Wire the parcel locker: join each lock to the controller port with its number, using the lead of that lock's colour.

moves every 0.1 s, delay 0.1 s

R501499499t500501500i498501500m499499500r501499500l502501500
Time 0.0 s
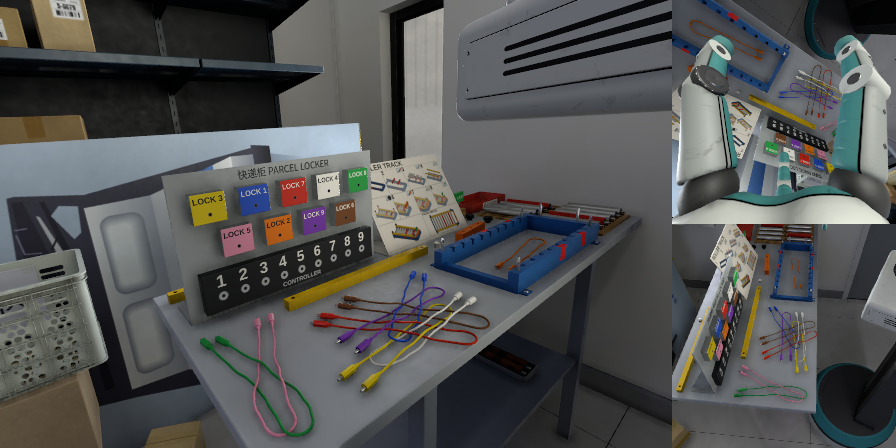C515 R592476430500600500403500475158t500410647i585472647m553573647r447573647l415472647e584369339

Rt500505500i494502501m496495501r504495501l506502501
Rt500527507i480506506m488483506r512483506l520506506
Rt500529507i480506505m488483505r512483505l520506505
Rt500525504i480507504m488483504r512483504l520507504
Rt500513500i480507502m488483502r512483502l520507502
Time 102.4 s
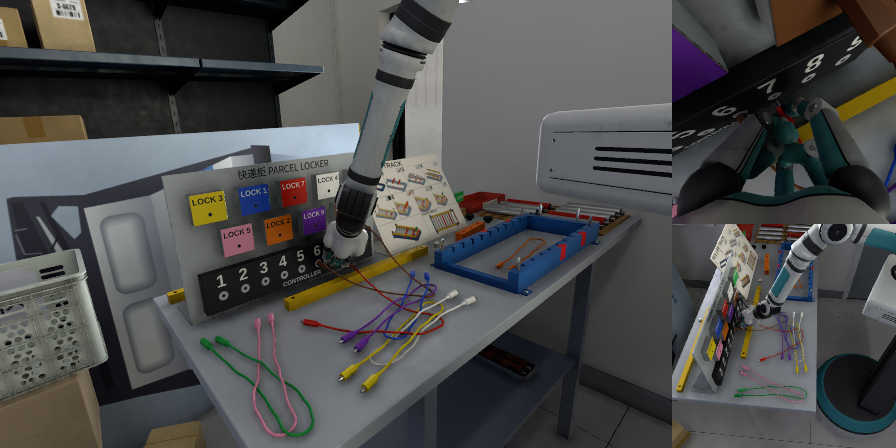C515 R494583456483574565566557451024t500516623i512499646m486480577r512485599l489500645e543447381

R498498504
R499498503
hold
R500498501
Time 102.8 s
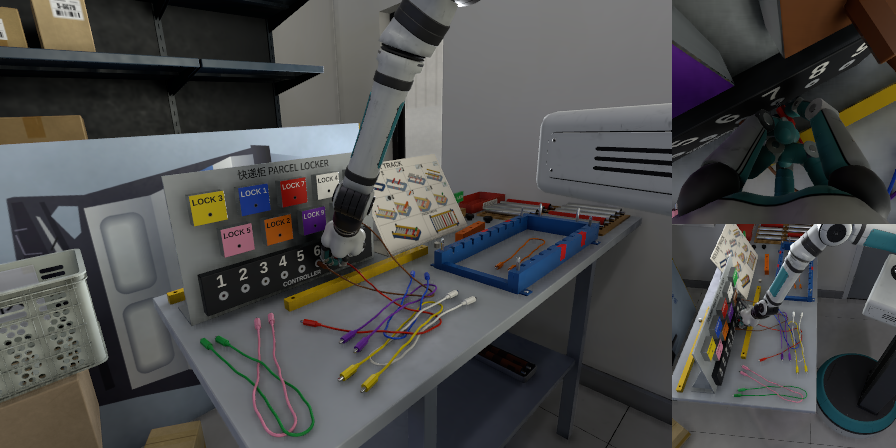C515 R493583458483574565566557451024t500516623i512500646m486480577r512485599l489502645e543449382

hold
hold
R502498498
R503498496
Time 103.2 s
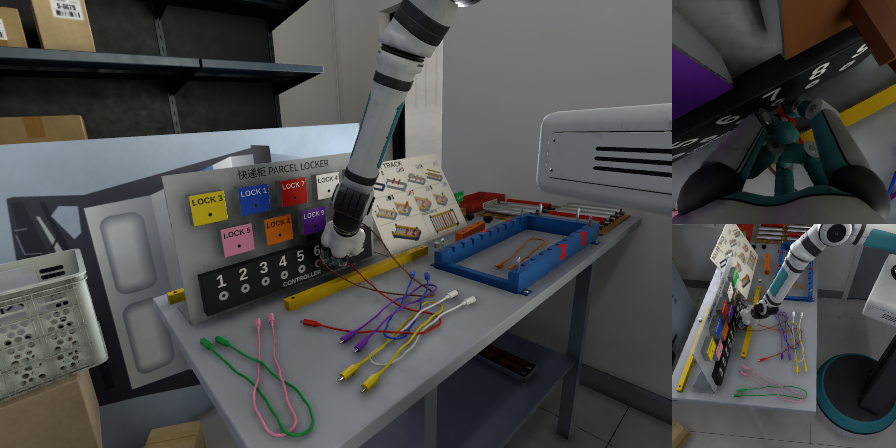C515 R493583458483574565566557451024t500516623i512500646m486480577r512485599l489502645e543449382

R503499497
R503498499
R502498500
R500498501
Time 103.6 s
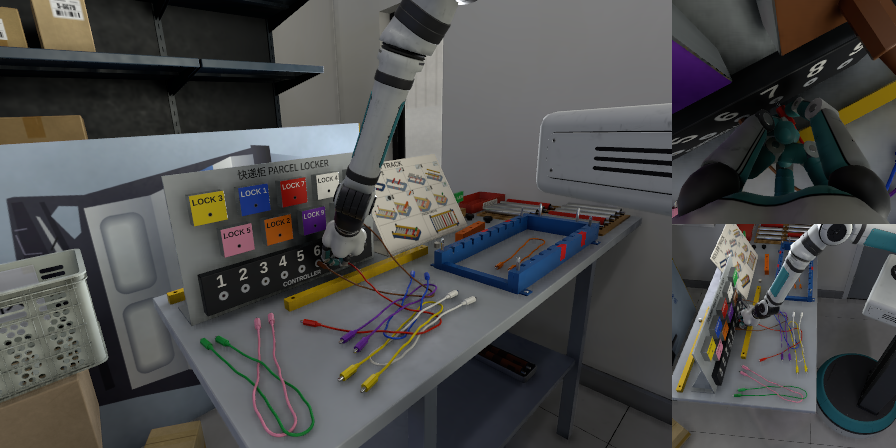C515 R493582457483574565566558451024t500516623i512499646m486480577r512485599l489502645e543448382

R500498502
R500498502
hold
hold
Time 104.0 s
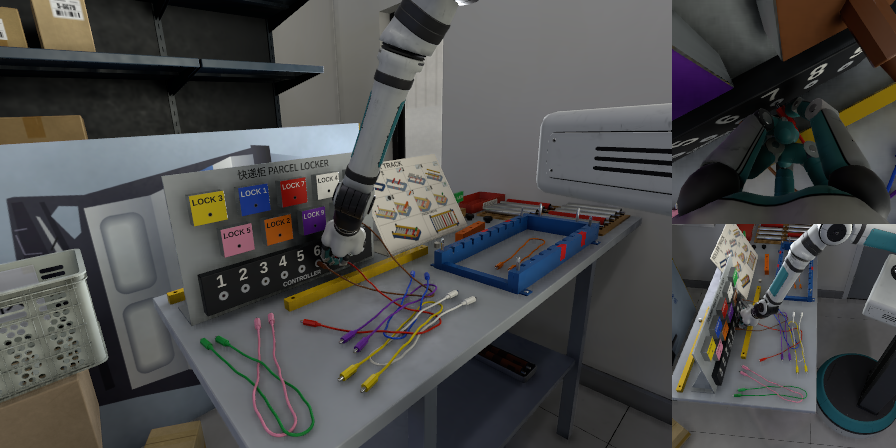C515 R493582458483574565566557451024t500516623i512499646m486480577r512485599l489502644e543448382

hold
R502499498
R503499496
R503499497
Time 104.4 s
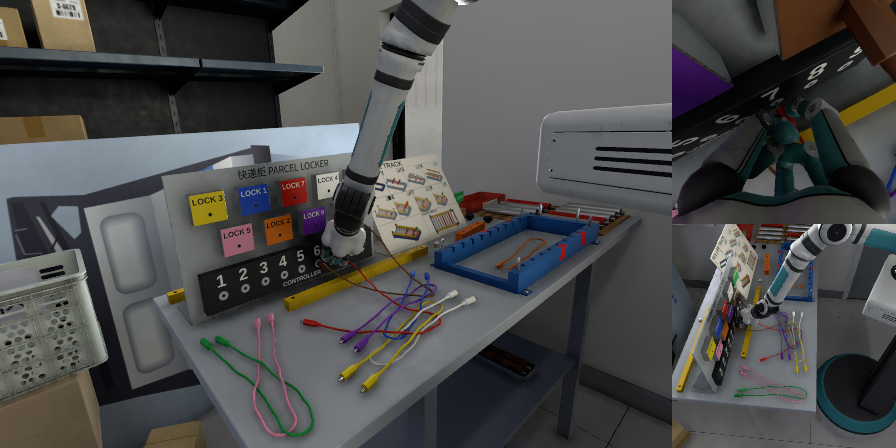C515 R493582458483574565566558451024t500516623i512499646m486480577r512485599l489502645e543448382

R502500499
hold
R501499501
R499498502
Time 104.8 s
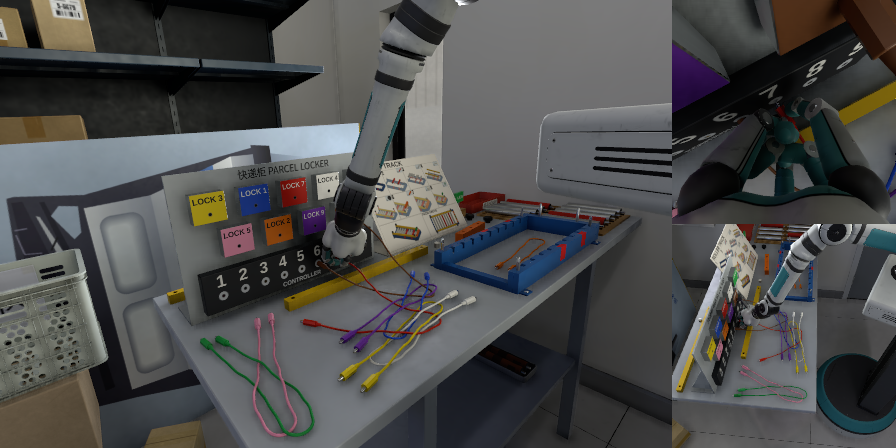C515 R493582458483574565566558451024t500516623i512499646m486480577r512485599l489502645e543448382

R499498502
hold
hold
R500498502
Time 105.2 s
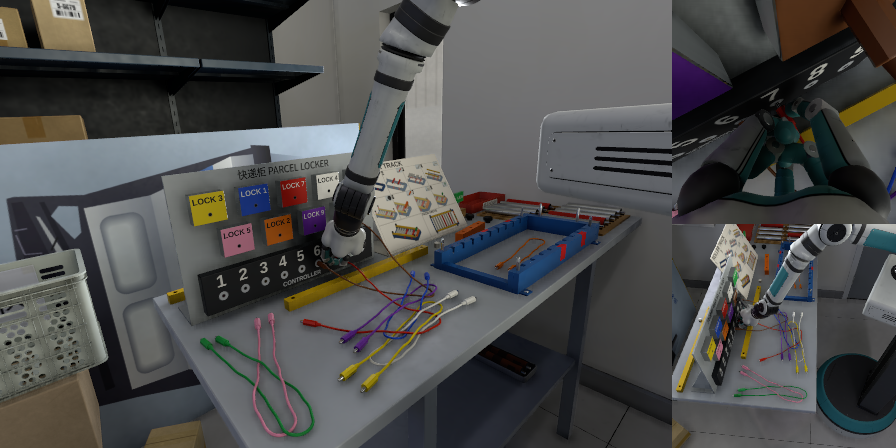C515 R493582458483574565566557451024t500516623i512499646m486480577r512485599l489502644e543448382

R500498503
R500497503
hold
R498497500
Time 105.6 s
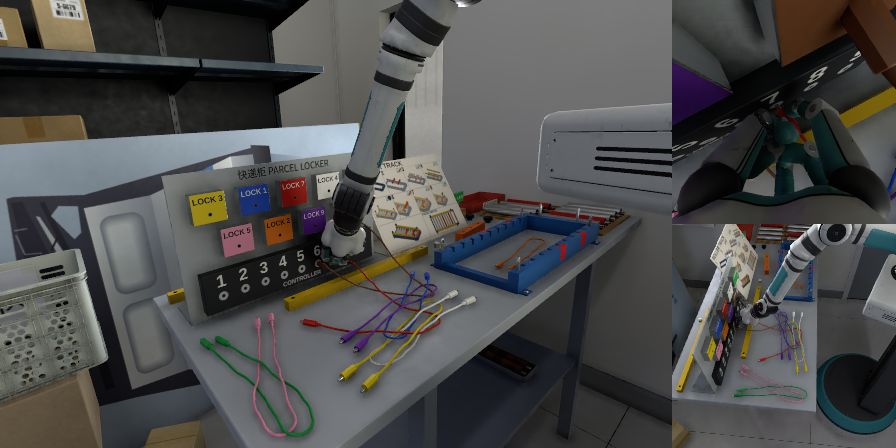C515 R493582459483574565566557451024t500516623i512500646m486480577r512485599l489504644e543449382

R496498498
R497499499
R498500500
R498498501
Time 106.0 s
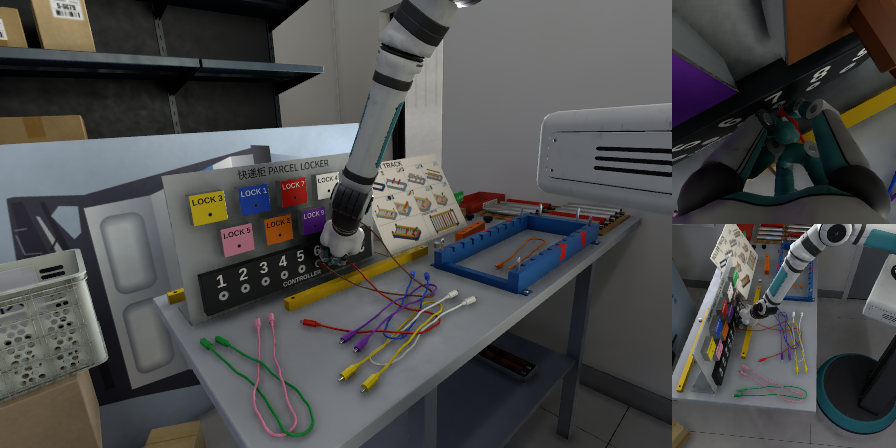C515 R492582459484574565566557451024t500516623i513502646m486480577r512485599l490504644e543449382

R498496502
R498498502
R498501501
hold
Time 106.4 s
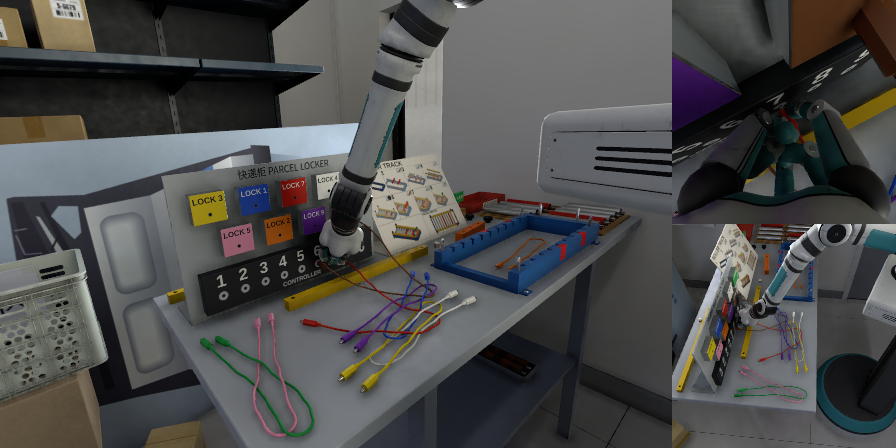C515 R492582459484574565566557451024t500516623i513503645m486480577r512485599l490504643e543449382

hold
R500498501
R500497501
hold
